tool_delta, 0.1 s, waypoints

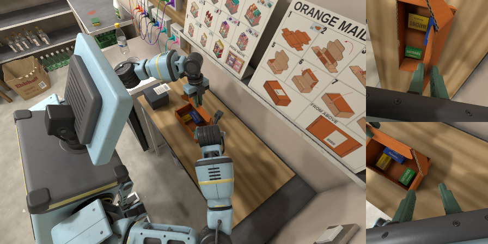R 112 671 388, 16 84 51, 97 -3 -25, 44. L 66 660 554, 14 97 -20, 84 -1 54, 13. Base. Camera 1713, -1 83 56, 100 1 0

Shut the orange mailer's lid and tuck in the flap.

R508496528487517491484 L505500503500500499499 B500500500
